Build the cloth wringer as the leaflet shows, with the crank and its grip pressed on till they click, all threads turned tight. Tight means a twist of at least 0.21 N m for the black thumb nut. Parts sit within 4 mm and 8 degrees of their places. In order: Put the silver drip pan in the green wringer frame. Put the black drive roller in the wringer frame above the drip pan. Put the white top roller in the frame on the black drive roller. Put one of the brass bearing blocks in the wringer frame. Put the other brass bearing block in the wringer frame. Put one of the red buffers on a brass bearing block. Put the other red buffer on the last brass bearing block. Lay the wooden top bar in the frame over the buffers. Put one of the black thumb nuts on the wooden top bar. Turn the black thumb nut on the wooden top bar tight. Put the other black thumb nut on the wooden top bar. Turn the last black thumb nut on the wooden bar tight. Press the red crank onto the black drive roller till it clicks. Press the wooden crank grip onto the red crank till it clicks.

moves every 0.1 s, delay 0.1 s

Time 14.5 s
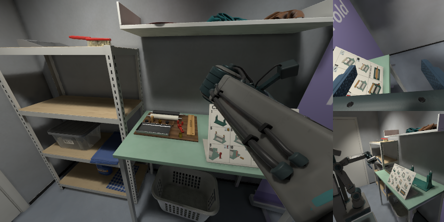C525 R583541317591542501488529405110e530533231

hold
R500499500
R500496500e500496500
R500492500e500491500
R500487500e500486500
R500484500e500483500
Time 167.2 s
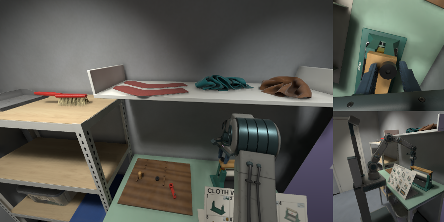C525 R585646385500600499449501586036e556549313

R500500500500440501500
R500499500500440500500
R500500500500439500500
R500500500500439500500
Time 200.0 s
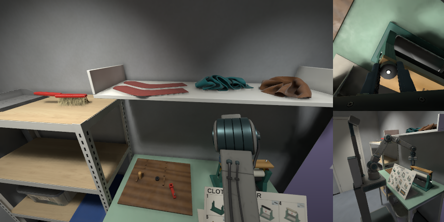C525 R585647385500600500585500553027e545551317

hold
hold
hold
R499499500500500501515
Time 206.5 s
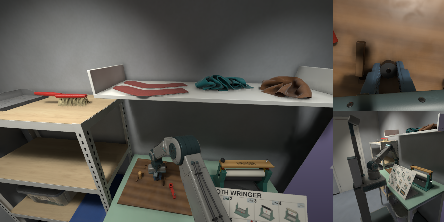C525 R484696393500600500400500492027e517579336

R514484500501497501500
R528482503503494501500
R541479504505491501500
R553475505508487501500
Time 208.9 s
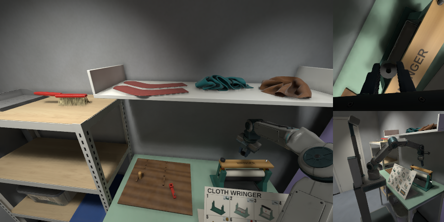C525 R625639391507599513556507417027e603566300

R556488484490484504500
R546491488493489503500
R534495492496493502500
R519501495498496500500
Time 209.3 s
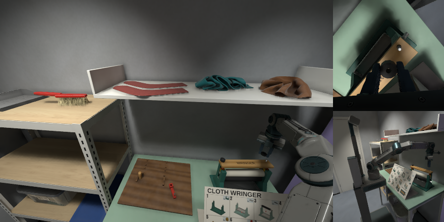C525 R647634385500600501571501430027e608579306

R508506498
R502506500
hold
R500500500
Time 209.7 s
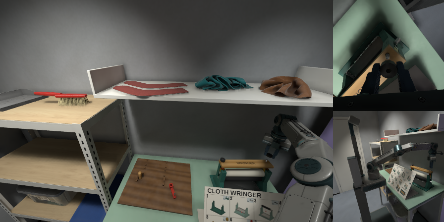C525 R651636384500600500573500432027e609581307

hold
hold
hold
R500501501
R500503501
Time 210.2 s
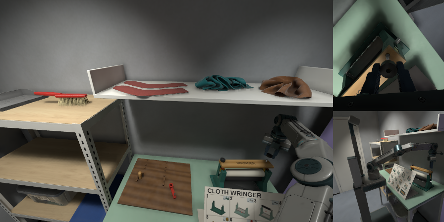C525 R651636384501600500573500432027e609581307

R501505501
R501506501
R500505501
R500505502
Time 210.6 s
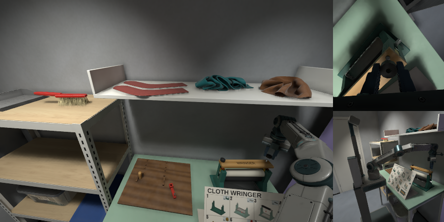C525 R651638384501600500573500432027e609582307

R500505502
R501506501
R500506501
R500506500
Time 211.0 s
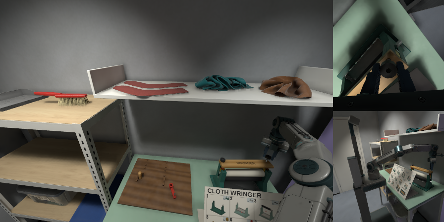C525 R652641385501600500573500432027e609583308

R500506500
R500505500
R500505500
R500506500
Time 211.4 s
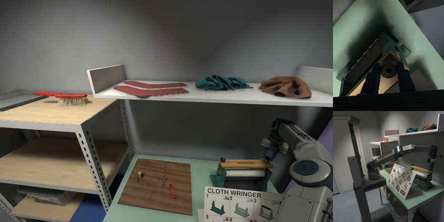C525 R652643385501600500573500432027e610584308

R500506500
R500505500
hold
R500502500
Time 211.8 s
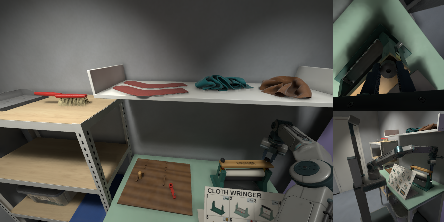C525 R652645385501600500573500432026e610584308

hold
hold
hold
R500501500500521500507
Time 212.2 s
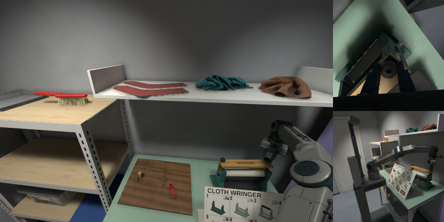C525 R652645385501600500573500432026e610584308

R500500500500543500500e499499501
R500500501500555500500
R500500501500558500500
R499500501500560500500
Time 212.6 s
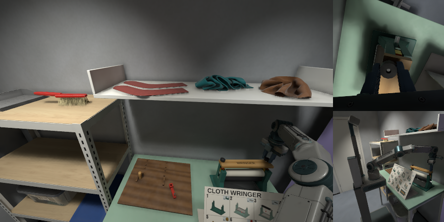C525 R652645385500600500509500400027e609583309

R499500501500561500500
R499500501500561500500
R499500501500561500500
R499500501500560500500
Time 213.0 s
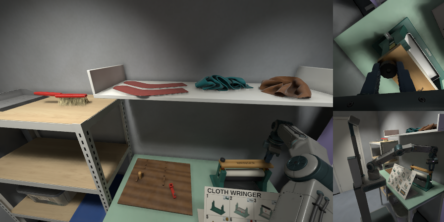C525 R652645385500600501427501431026e606580310

R499500501500560500500
R499500502500561500500e495498505
R499500502500561500500
R499500502500561500500
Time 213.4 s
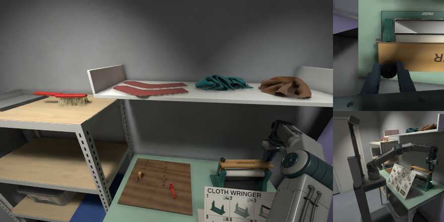C525 R652645385501600500401500513027e603579312

R499500502500560500500
R499500502500560500500
R499500502500561500500
R499500502500561500500
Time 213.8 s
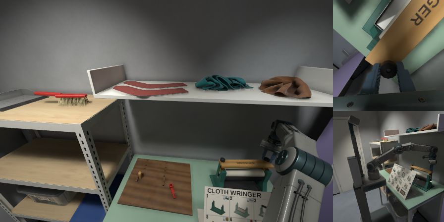C525 R652645385500600500448500586026e600578315

R499500503500561500500
R499500503500560499500
R499500503500560499500e495499505
R499500502500561500500
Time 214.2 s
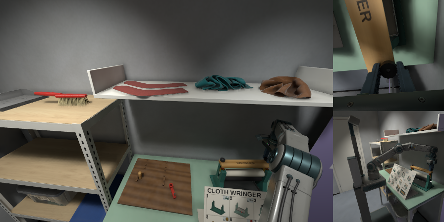C525 R652645385501600500534500594027e597578317

R499500502501560500500
R499500502501557499500
R499500502500550499510
R499500502500531500500
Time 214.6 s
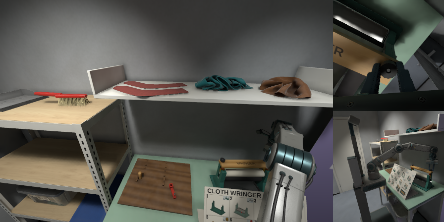C525 R652646385500600500592500538028e594577320

hold
hold
R500500500500496500500
R500500500500479500500
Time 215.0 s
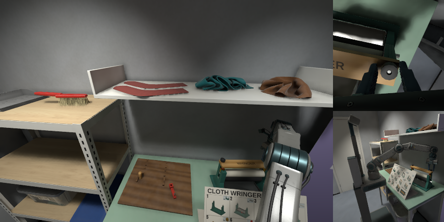C525 R652645385500600500595500531036e594578320

R500500500500459500500
R500499499500447500500
R500499499500442500500
R500500500500440500500
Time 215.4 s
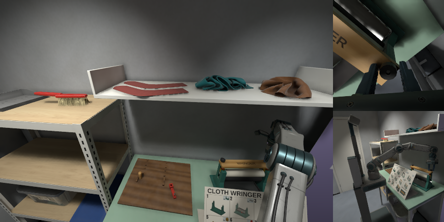C525 R651645385501600500552500585036e596577318

R500500500500439500500
R500500500500439501500e510503492
R500500499500439501500
R501501499500440500500
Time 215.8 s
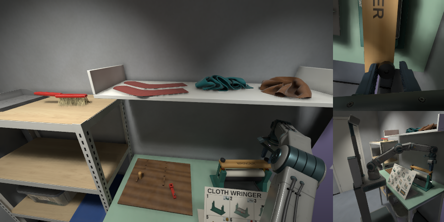C525 R651645385500600500466500594036e600578315

R500500500500440500500
R499500500500439500500
R501500499500439500500
R501500499500439500500
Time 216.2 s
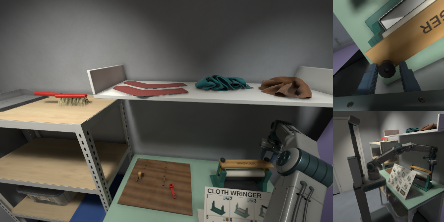C525 R651646385500600500405500532036e602579313

R500500500500440500500
R499500500500440500500e509505494
R500500499500439500500
R501500499500439500500
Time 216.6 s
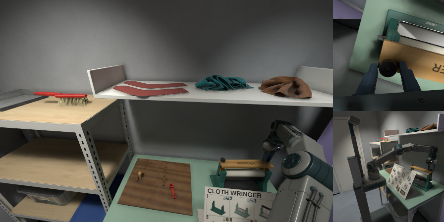C525 R651645385501600500416501446036e606580310

R500499500500440500500
R500500501500440500500
R501500500500439500500
R501501499500439500500
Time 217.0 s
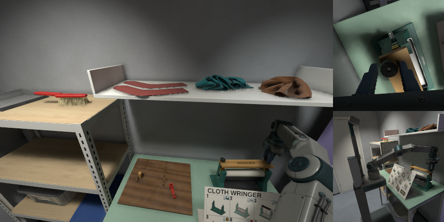C525 R652645385500600500489500401036e608582309

R500500500500440500500
R500500500500443500500e508507496
R500500500500450501487
R500500500500470501500
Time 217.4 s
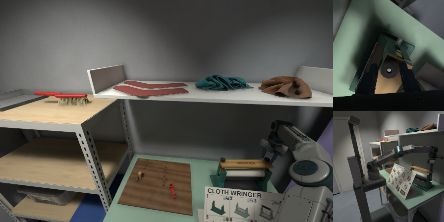C525 R652645385500600500566500425028e611585308

R500499501501489500500
hold
R500499500500504500500
R500499500500521500500
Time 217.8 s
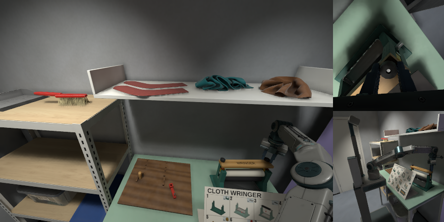C525 R652645385500600500572500430028e611585307

R500499500500541500500
R500499500500554500500
R499499500500558500500
R499499501500560499500
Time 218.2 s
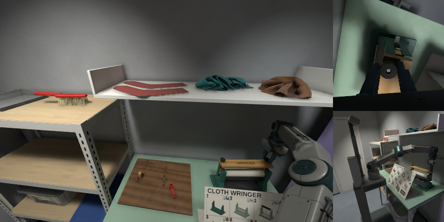C525 R652645385500600500509500400028e609583308

R499499501500561500500
R499499501500561500500
R499499501500560500500e495497504
R499499501500560500500
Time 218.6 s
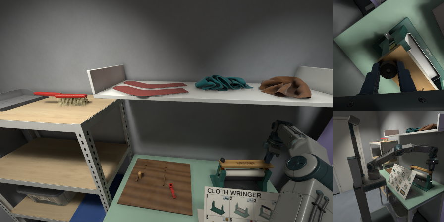C525 R652645385500600501428501431028e606580310

R499499502500561500500
R499499502500561500500
R499499502500561500500
R499499502500560500500
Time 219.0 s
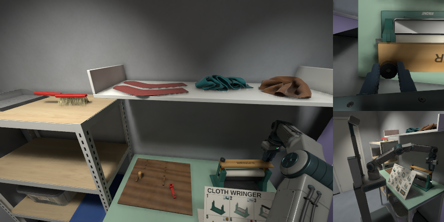C525 R652645385500600500401500514028e603579312

R499499502500560500500
R499499502500561500500e495499505
R499499502500561500500
R499499503500560500500
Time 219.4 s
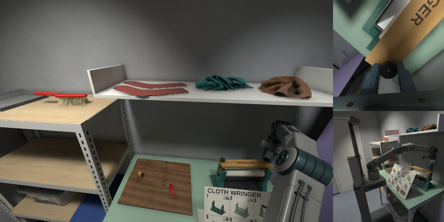C525 R651646385500600500449500586028e600578315

R499499503500560499500
R499499503500561499500
R499499503500561499500
R499499502500560500500
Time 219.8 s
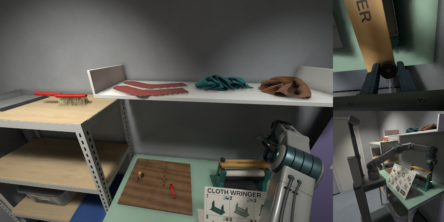C525 R652646385500600500535500594028e597578318

R499499502500560500500
R499499502500557499500
R499499502500550499510
R499499502500531500509
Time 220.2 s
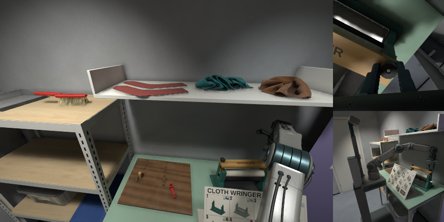C525 R652646385500600500592500538028e594578320

hold
hold
hold
hold
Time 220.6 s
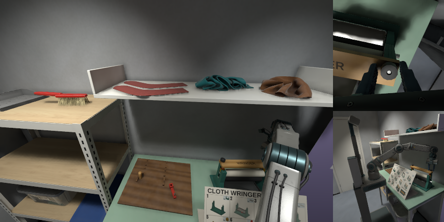C525 R652645385500600500596500529037e594578321

hold
hold
hold
hold
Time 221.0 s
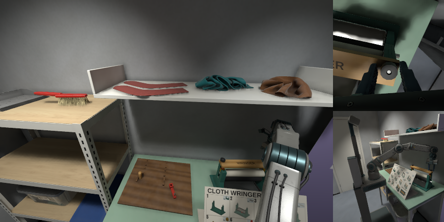C525 R652645385500600500596500529037e594578320

hold
hold
hold
hold
R500500499501479499500e504495495
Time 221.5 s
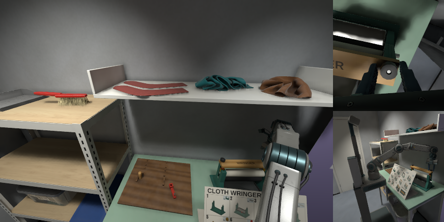C525 R652645385500600500596500529037e594578320

R501500499501458499500
R501499499500446499500
R500500500499442500500
R499500501499440500500
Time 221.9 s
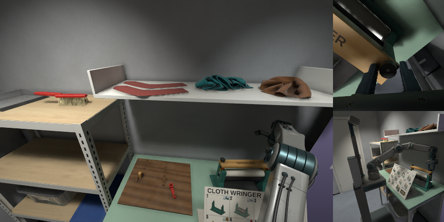C525 R652646385501600500552499585037e596577318

R500500500500439500500
R500500499500439500500
R500500499499439500500e510502492
R500499500499440500500
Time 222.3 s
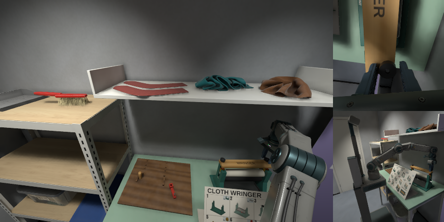C525 R652646385502600501466500594037e599577315

R501500500500440500500
R500500500500439500500
R499500499499439500500
R500500499499440500500
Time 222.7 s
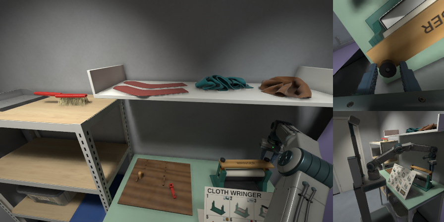C525 R652645385502600501405501532037e602578312

R500500500499440500500
R500500500500439500500
R500500500500439500500
R501500499500440500500e509506494
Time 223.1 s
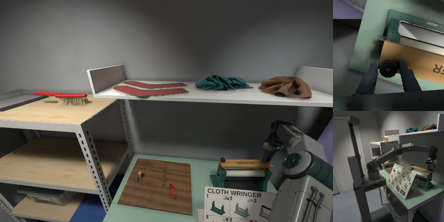C525 R652646385501600501416501446037e605579310

R501500499499440500500
R500500500499439499500
R500500500500439500500
R500500500500439500500
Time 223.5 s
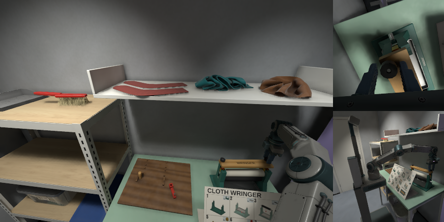C525 R652645385501600501489501401037e608582308

R501500500500440500500
R500500500500443500500e508506495
R500500500500450500486
R500500499500470500500
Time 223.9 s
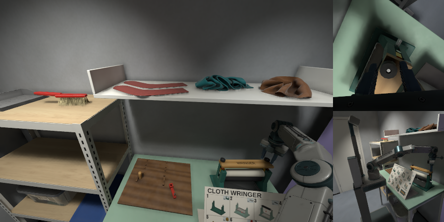C525 R652646385501600501566500425029e611584307

R500500500500489500500
hold
R500500499500504500500
R500500499500522500500
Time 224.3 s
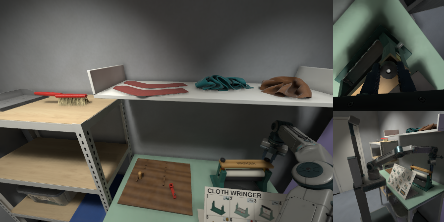C525 R652646385501600501572500430027e611584306

R500500499500541500500
R499500499500553500500
R499500500500559500500
R499500500500561500500
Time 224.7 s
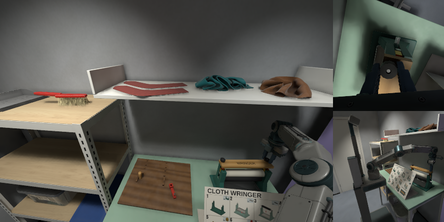C525 R652646385501600501509501400027e609582308

R499500500500561500500e495496502
R499500500501561500500
R499500501501561500500
R499500501500560500500
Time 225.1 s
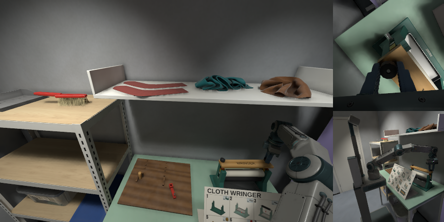C525 R652646385501600501427501431027e606580310

R499500501500560500500
R499500501501561500500
R500500502501561500500
R500500502500561500500
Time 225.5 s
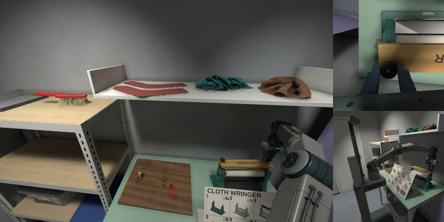C525 R652646385501600501401501514027e603578312

R500500502500560500500e494500505
R500500502501560500500
R500500502501561499500
R500500502501561499500
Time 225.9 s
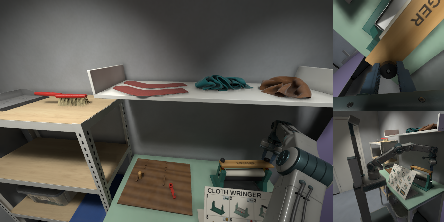C525 R652646385501600500449501586027e600577315

R500500502501561500500
R500500502501561500500
R500500502501560499500
R500500502501560499500
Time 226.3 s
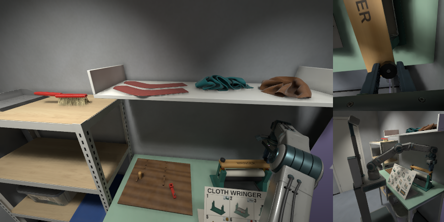C525 R652646385501600500535500594027e597577317

R500500502501560500500
R500500501501557500500e496500503
R500500501501550499510
R500500501501531499500
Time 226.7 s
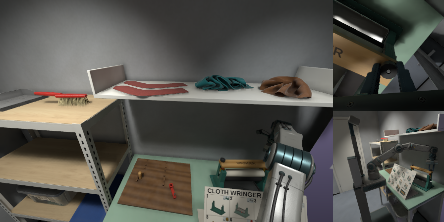C525 R652646385501600500592499538032e594577319

hold
R500500500500502500500
R500499500500497500500
R500500500500479500500
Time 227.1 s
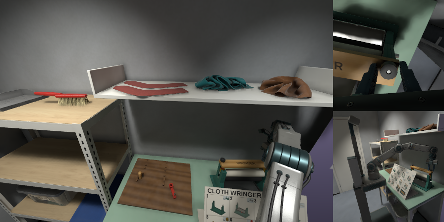C525 R652646385501600500595499530037e594577320

R500500500500459500500
R501500499500446500500
R500499500499441500500
R500500500499440500500
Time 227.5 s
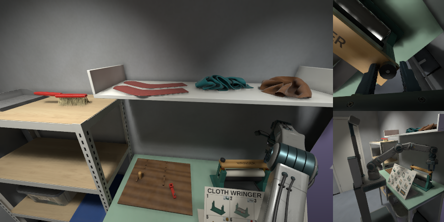C525 R652646385501600501552499585037e596577318

R500500500500440500500
R500500499500439500500
R500499499499439500500e510502492
R500500500499439500500
